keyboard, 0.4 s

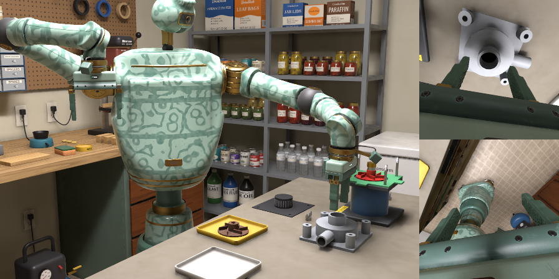R -314 161 1288, 0 100 0, -98 0 -22, 110. L 348 390 1214, -1 100 2, -57 1 -82, 68. Base. Camera 493, 0 18 98, 100 0 0

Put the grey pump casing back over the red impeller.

L> f15
